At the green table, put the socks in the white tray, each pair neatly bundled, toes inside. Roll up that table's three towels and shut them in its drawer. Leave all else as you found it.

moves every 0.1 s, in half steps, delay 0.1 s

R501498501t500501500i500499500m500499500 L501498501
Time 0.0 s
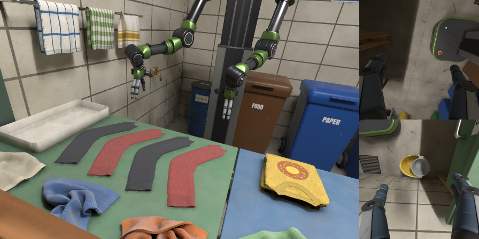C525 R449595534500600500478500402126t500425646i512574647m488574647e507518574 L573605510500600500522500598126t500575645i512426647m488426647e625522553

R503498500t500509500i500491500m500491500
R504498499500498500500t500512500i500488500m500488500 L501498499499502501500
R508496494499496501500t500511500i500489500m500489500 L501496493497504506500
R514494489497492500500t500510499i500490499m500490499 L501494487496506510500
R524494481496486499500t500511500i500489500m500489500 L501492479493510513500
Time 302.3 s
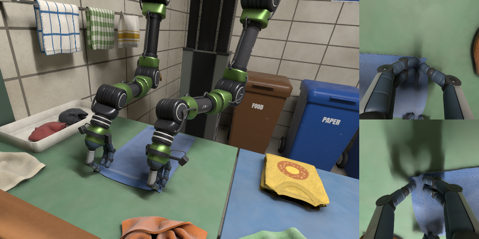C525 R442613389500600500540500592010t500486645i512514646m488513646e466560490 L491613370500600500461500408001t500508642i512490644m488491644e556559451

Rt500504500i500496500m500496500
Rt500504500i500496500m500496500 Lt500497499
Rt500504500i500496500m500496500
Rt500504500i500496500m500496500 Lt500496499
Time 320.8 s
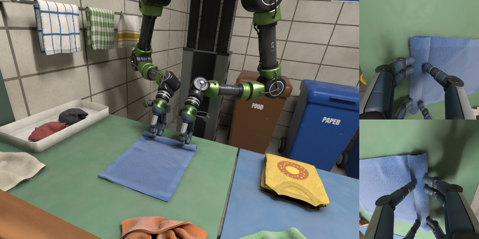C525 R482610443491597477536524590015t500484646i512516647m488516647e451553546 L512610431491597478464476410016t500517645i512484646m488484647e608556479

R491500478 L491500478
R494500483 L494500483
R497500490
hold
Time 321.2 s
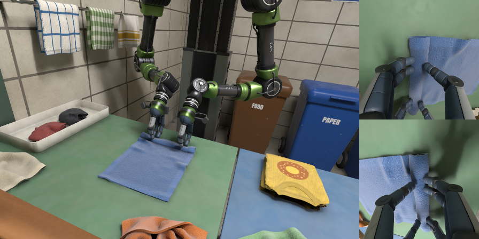C525 R481610440491597477536524590015t500484646i512516647m488516647e454554545 L511610428491597478464476410016t500517645i512484646m488484647e605556480

hold
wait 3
Rt500499500 Lt500501500i500499500m500499500
R500500500504500500500t500496500i500503500m500504500 L500500500502500499500t500503500i500497500m500497500
R500500500508500498500 L500500500507500496500i500497500m500497500
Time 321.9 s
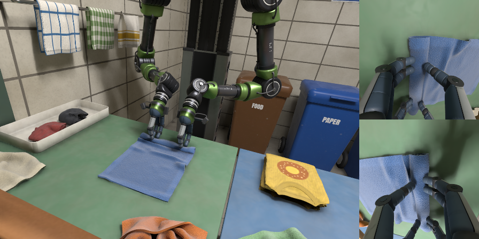C525 R480610439491597478536524590017t500482646i512516647m488516647e454555545 L511610427491597478464476410018t500518645i512483647m488483647e605556480

R499500498517500494500i500503500m500503500 L499500498517498494500
R497500499526500489500 L499500498526498489500
R497502499536500486500 L501500497536500486500
R499502498539500484500 L502502499541500483500
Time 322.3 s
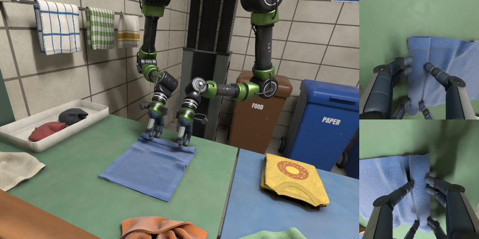C525 R480610440496599490537511592022t500480646i512519647m488519647e459556542 L511610427496599489464489408022t500520645i512481647m488481647e600558481

R500502500539498484500 L502502499539500484500
R501502502533498485500 L501502502534500487500
R500504504526500489500 L502502504525502492500
R501504506515500494500 L503504505515500494500
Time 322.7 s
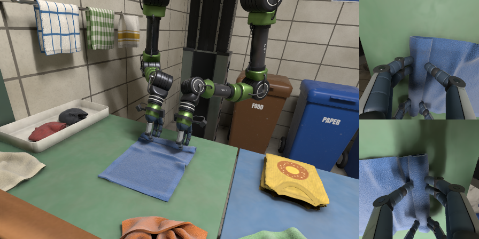C525 R480611440504599509537490592022t500480646i512519647m488519647e465559535 L511611428504599509463510408022t500520645i512481647m488481647e591560480

R502504508500500500500 L504504507500500500500
R503506510486500507500 L505506509485500506500
R505508513472500512500 L506508512472500510500
R507506514466500513500 L506508515466500513500
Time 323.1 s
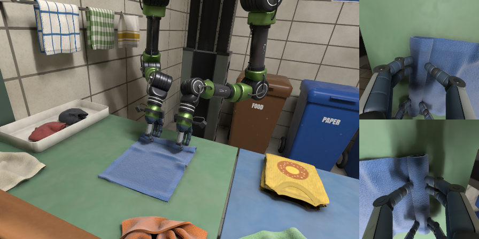C525 R480612441502600505537494593022t500480646i512519647m488519647e464558538 L512612429502600505463506407022t500520645i512481647m488481647e594560481

R506504517470500511500 L506506517471500513500
R506502517479500507500 L506502517480500508500
R507502519487500505500 L507502519488500506500
R508502520491500505500 L508502520493500504500m500499500
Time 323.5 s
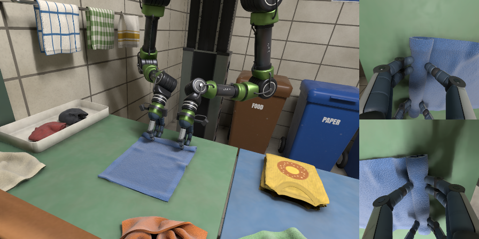C525 R481612443497600492537509592022t500480646i512519647m488519647e458556544 L513612431497600491463491407022t500520645i512481646m488482646e602557481

R510502524 L510502524495500503500
R511502526496500502500 L511502526t500500501
R511502526 L510502524496500502500i500498501
R508502520t500501499 L509502522m500498501
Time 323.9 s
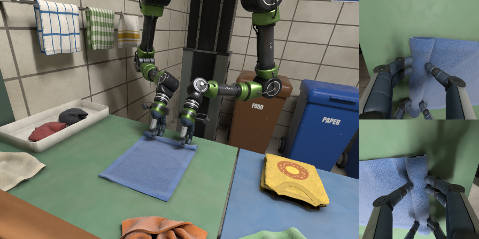C525 R483612447495599489537512592022t500479646i512518646m488518646e453554546 L514613434495599489464488408022t500521646i512482646m488482646e606556479

R506502515 L508502516
R503502510i500502500 L506502511
R501500506500500500500i500502501m500502501 Lm500498501
Lt500500499i500497501m500497501
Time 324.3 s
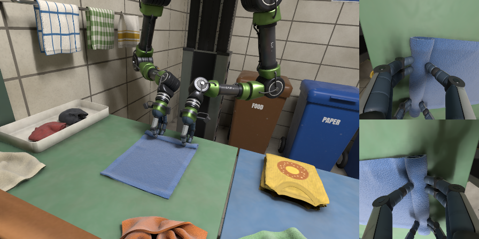C525 R484612449495599489537512592021t500480645i512518646m488518646e451553547 L515612436495599488463487408022t500521646i512482646m488482646e608555478

hold
R501502502t500500501i500502501
Lt500499500
Lt500499500i500497501
R499500498505500497500t500501500i500499500m500499500 L500502500505500497500t500495500i500503500m500504500
R497498495513500495500t500505498i500496499m500496499 L497500495515500494500t500498500i500501500m500501500
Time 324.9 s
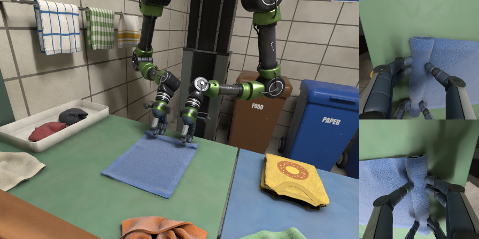C525 R484612449496599489537512592021t500480646i512519647m488519647e451553547 L515612437495599488463487408021t500520645i512482646m488482646e608555479

R495496491524500490500t500509497i500493498m500493498 L497498490526500489500t500494498i500504499m500504499
R497496490532500488500t500511496i500491497m500491497 L496496488534500487500t500490496i500508497m500508497
R497494490537500485500 L497496490537500485500t500489496i500509497m500509497
R497494490539500484500t500507497i500494498m500494498 L495494491539500484500t500492497
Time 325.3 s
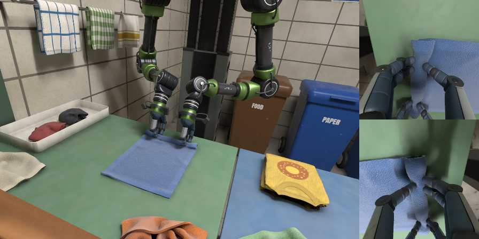C525 R483612448502600505537495593006t500489643i512512645m488513645e459556543 L515612436502600504463505407009t500513643i512487645m488487645e600558481

R497494490539500484500t500505499m500495499 L495494491539500484500
R495494491539500484500 L496494493539500484500t500495499i500504499m500505499
R496494493537498485500 L496496493537502485500
R497496495536498486500i500497500 L496496493536502486500
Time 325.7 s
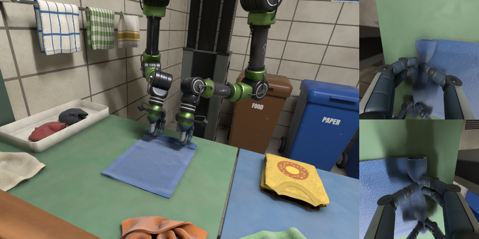C525 R483611447510596526536472589001t500491642i512510644m488510645e466560533 L514611435510596526465528411005t500510643i512489645m488489645e589561480

R498496496528500488500t500501500i500499501m500498500 L497496495528500490500i500505499m500505499
Rt500499501i500500501m500500501 L499496498517500494500t500498499i500503499m500503499
R500498500t500498502i500501501 Lt500499500i500502500m500502500
Lt500501501i500501501m500501500
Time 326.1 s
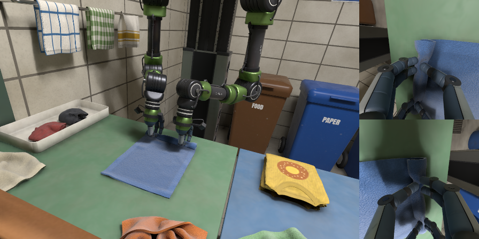C525 R483611447515591537534460585003t500490644i512510645m488511646e469561526 L514611434515592537466540415004t500510643i512489645m488489645e583562477

Rt500498501i500501501 Lt500501501i500500501m500500501
L501500502t500502501
hold
hold
R501502502495500503500t500502499i500498499m500498499 L501502502495500503500t500498499i500502499m500502499
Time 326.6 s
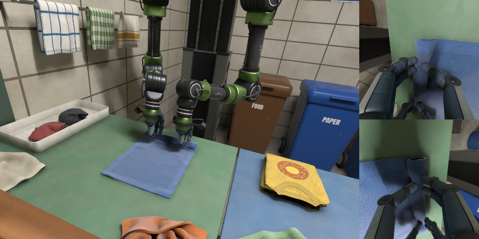C525 R483611447515591537534459585005t500489644i512511646m488511646e469561526 L514611434515591538466540415006t500512644i512489646m488489646e582562477

R502504504489500506500t500506498i500495498m500495499 L501504502488500504500t500494498i500505498m500505498
R502506504486500507500t500508497i500493498m500493498 L502506504485500506500t500492497i500507497m500507497
R502504504483500506500t500507497 L502506504483500506500i500506498
R502504504 Li500506498
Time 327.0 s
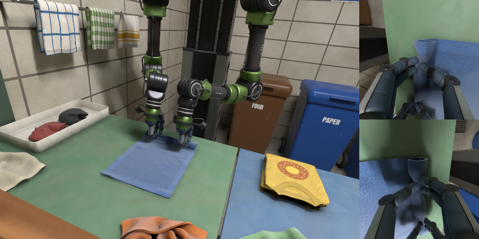C525 R483611447513594531535466587000t500492643i512508645m488509646e468561529 L514611434513594531465534413002t500509643i512490645m488491645e586561478

Rt500506498i500495498m500494498
Rt500506498
hold
Rm500493498
